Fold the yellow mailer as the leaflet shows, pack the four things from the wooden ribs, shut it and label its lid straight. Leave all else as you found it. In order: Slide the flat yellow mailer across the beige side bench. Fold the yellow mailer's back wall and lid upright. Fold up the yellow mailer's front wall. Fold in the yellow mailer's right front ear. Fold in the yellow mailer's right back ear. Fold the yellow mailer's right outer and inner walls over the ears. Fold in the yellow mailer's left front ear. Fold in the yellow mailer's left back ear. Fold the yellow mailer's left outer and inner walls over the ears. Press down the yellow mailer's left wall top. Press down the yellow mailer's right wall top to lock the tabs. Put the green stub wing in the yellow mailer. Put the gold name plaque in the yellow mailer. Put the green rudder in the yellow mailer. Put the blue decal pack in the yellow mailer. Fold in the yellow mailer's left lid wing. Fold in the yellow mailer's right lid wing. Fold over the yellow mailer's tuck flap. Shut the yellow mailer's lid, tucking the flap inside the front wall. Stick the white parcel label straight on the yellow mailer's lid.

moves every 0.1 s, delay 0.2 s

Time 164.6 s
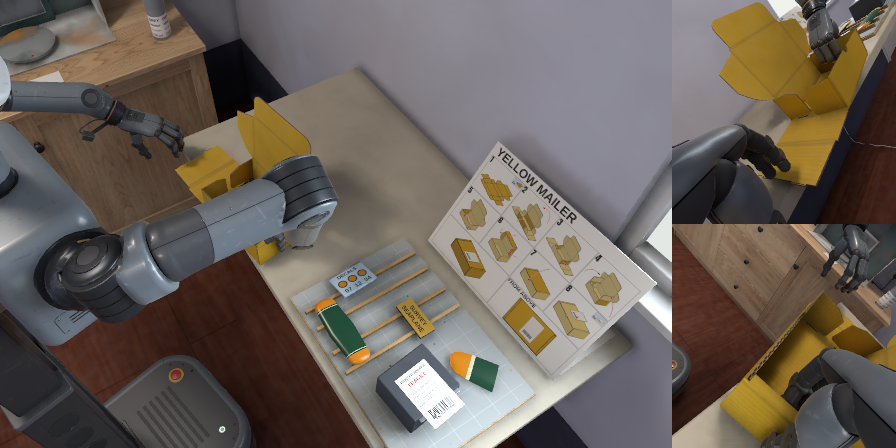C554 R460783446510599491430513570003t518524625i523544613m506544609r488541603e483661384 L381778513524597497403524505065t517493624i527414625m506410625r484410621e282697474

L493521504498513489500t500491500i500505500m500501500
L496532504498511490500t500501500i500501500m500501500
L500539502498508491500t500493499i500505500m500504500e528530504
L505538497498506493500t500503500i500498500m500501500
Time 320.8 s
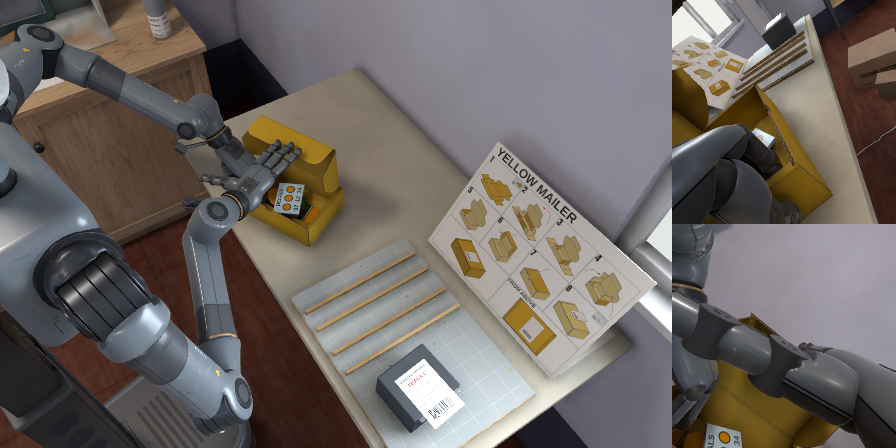C554 R457753461530584545546446571096t624502533i533644596m506653602r478649591e446742336 L437781484501600501417501556003t517466623i524446624m506446623r487446621e341691504

R503505502i501504495m500498503r500497504
R503501503i501504494m500495507r500497504
R505487505i500499500r500498503
R507471508i500498503m500492510r500497503
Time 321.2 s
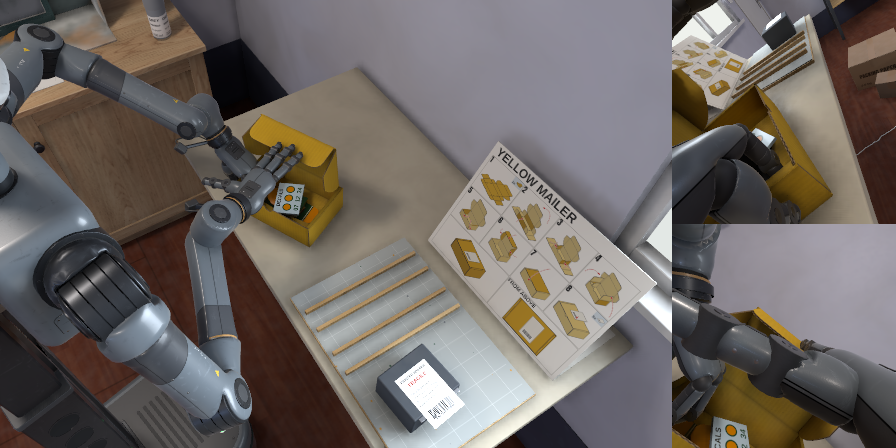C554 R457756462529585545546447571096t624502533i534647591m506656597r478648593e446742335 L437781484501600500417501556003t517466623i524446624m506446623r487446621e341691504

R508461511i499495506m500491510
R509458513i499496505m500496504e517494526
R510456515m500505494e519492530
R510458516m500505494e516492531
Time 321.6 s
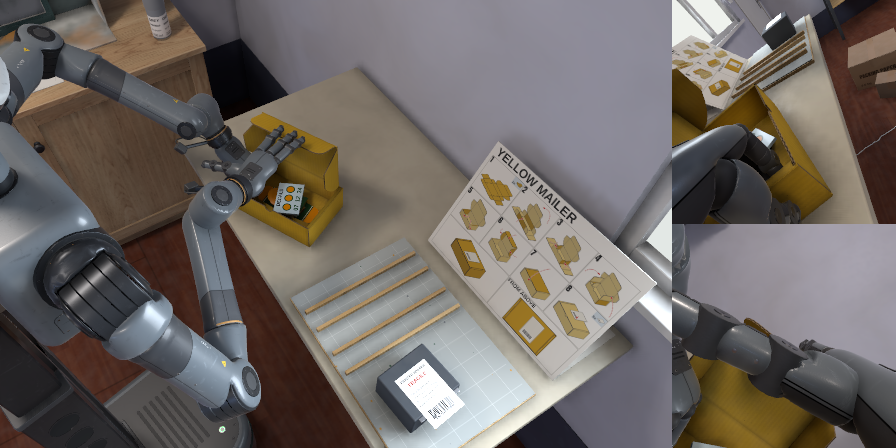C554 R460742464528585544547448572096t624502533i534644594m506647608r478644597e449741340 L437781484501600500417501556003t517466623i524446624m506446623r487446621e341691504

R507474511m500504495
R504492505
hold
hold
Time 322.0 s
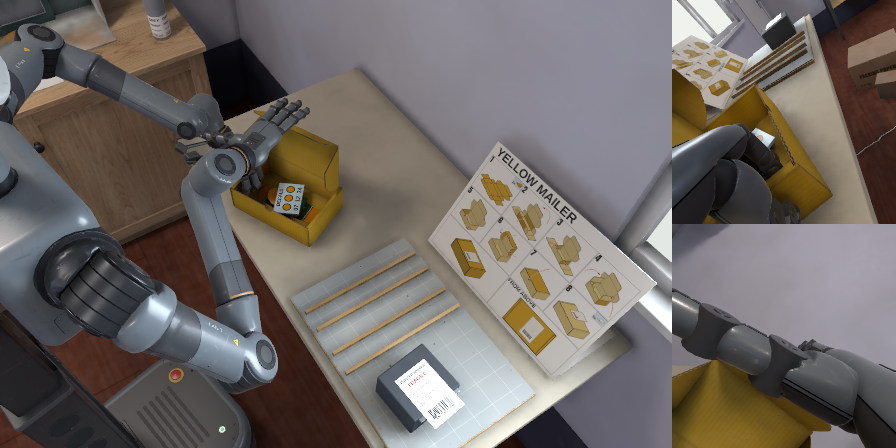C554 R462728469528586543547449572096t624502533i533643596m506652602r478644597e456738351 L437781484501600500417501556003t517466623i524446624m506446623r487446621e341691504

hold
hold
Rt489487531i497477521m500462521r504464524
Rt468480559i496467526m500456523
Rt440481573i496469522m500467516
